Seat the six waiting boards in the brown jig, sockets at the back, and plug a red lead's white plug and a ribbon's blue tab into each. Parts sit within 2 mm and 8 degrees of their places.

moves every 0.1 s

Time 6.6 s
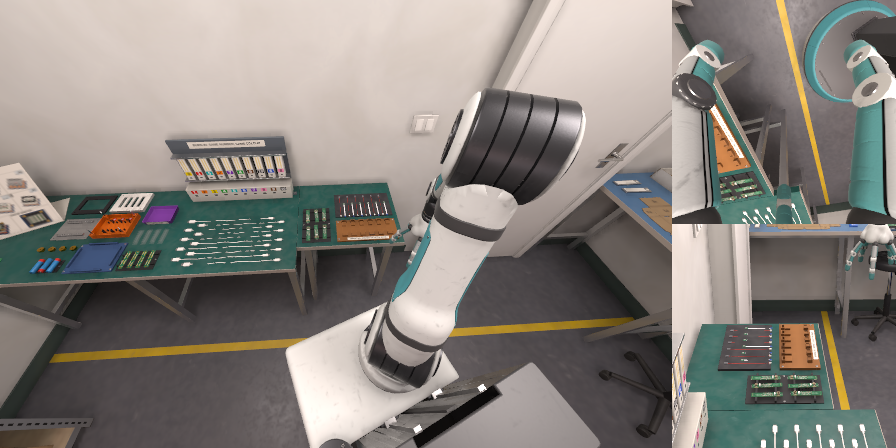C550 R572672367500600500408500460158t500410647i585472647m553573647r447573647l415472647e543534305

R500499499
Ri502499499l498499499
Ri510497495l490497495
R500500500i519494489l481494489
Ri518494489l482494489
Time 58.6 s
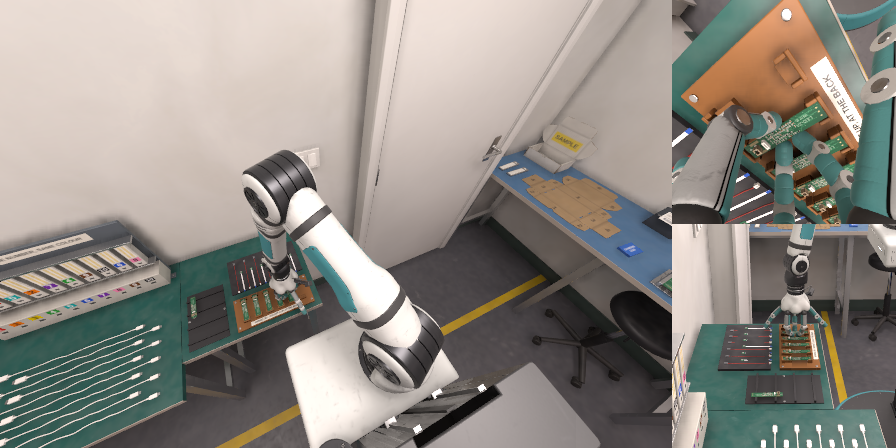C550 R452726348500600500408500461018t500482647i607466635m510513647r490513647l399467638e477567326

hold
R501499500500500501500
Rt500502499m500499500r500498500
Rt500499500m501500500r499500500
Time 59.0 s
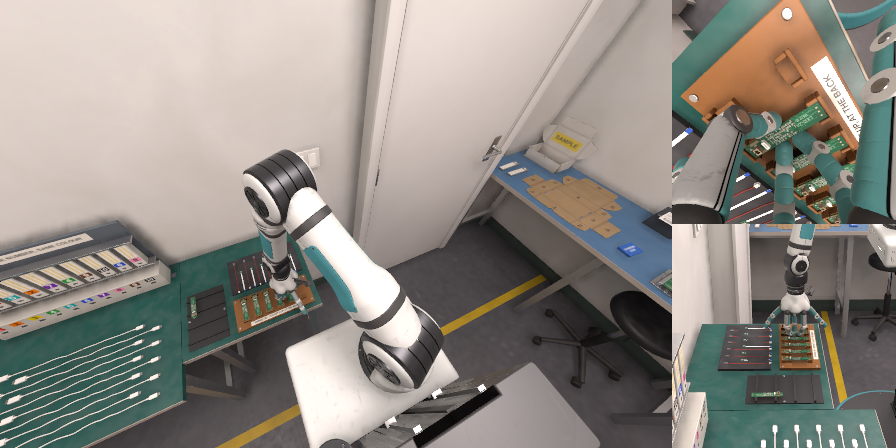C550 R452726348500600500408500461018t500482647i607466635m510513647r490514647l399467638e477567326

hold
Rt500499500m501501500r499501500
Rt500499500
Rt500498500m501502500r499502500
Rt500496500m502503500r498503500
Rt500496500
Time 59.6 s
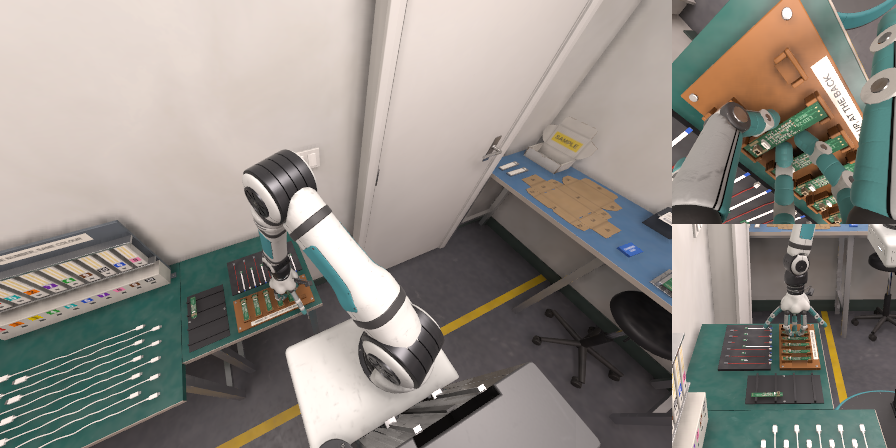C550 R452726348500600500408500461024t500479647i607466635m512515647r489516647l399467638e478567326

Rt500496500
hold
Rt500499500
Rt500501500
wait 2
R501498499t500501500
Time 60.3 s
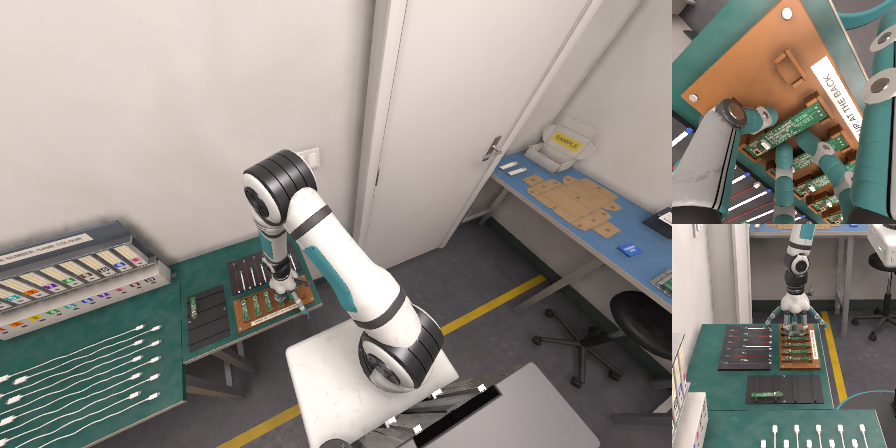C550 R452726348500600500408500461028t500476647i607466635m513517647r488517647l399467638e478567326

R501489499
R499479499t500501500i502499498l495498497
R485476497i504499496m500501500l492497494
R469478494i505498496l492497493
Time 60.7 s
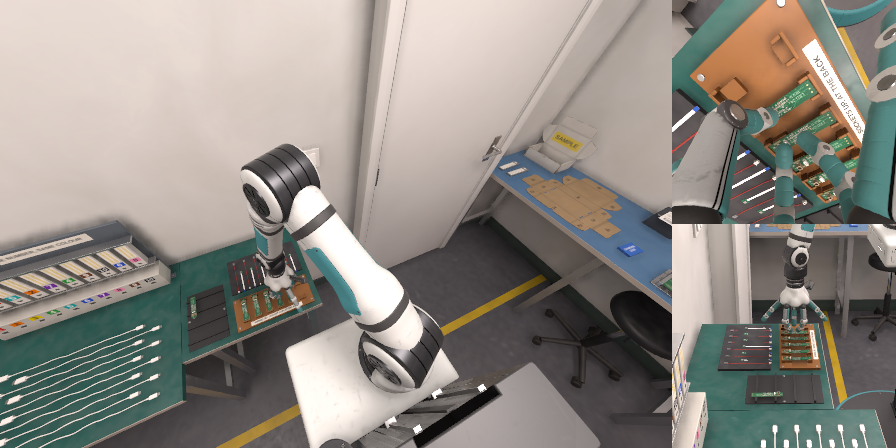C550 R447718347499600500408500461028t500478647i609465633m513517647r488517647l393465634e479562322

R454486492l494498495
R446495490500499500500i503499497l495499496
R443499490
R443499490
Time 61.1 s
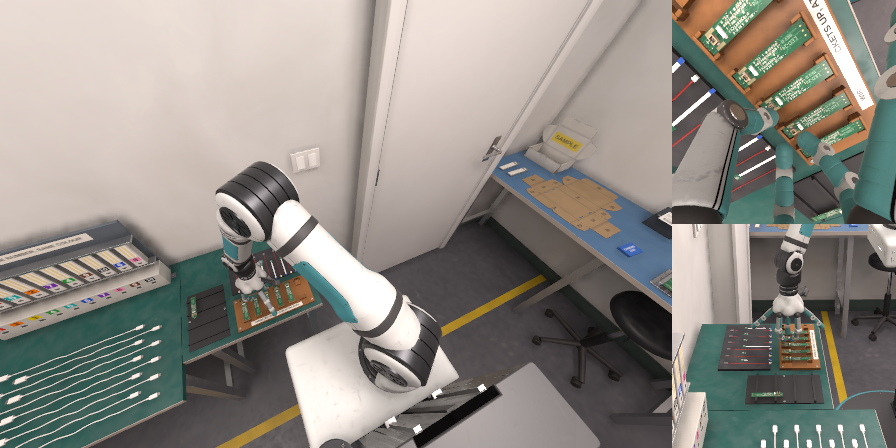C550 R423715343500600500408500460028t500478647i612464629m513518647r488517647l387464629e471565316

R443499490
R443499490500499501500
R443499490
R443499490
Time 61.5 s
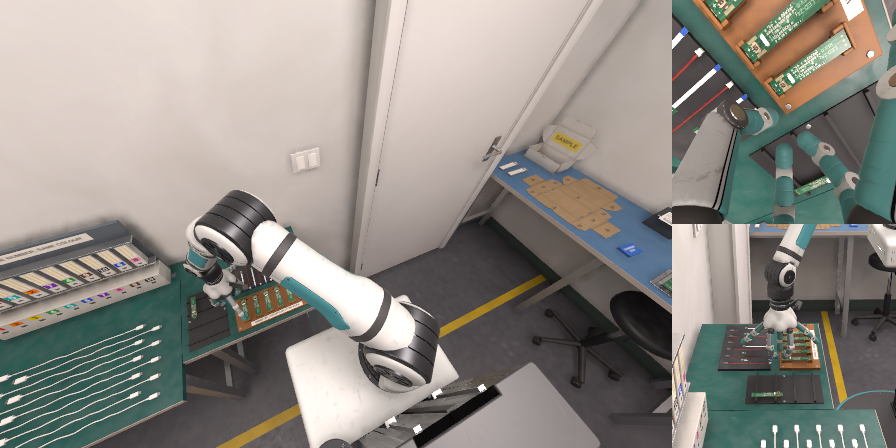C550 R397715339500600500408500460028t500478647i613463629m513518647r488517647l387464629e461575311

R443499490500499501500
R444499490
R447499490
R451499491
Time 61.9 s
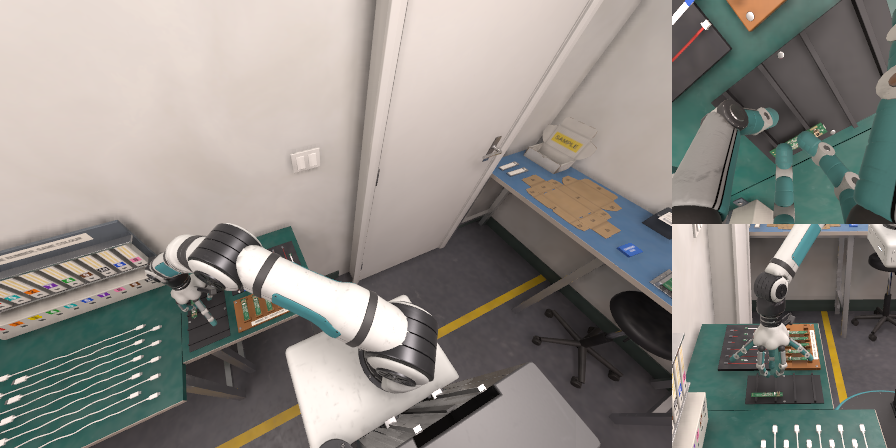C550 R375716335500600500409500459028t500478647i613463629m513518647r488517647l387464629e452592307

R461505494500499501500
R473514495
R486514497
R496506499
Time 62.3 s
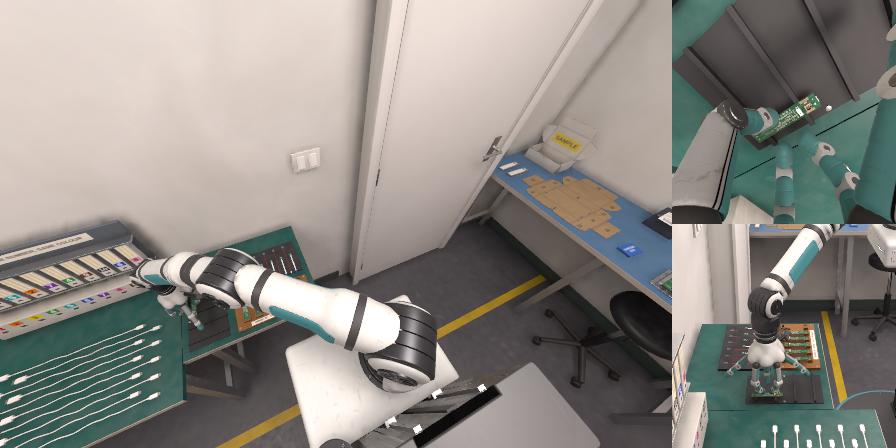C550 R362721333501600500409501458028t500478647i613463629m513518647r488517647l387464629e448609305

hold
hold
R501500499
R501508499
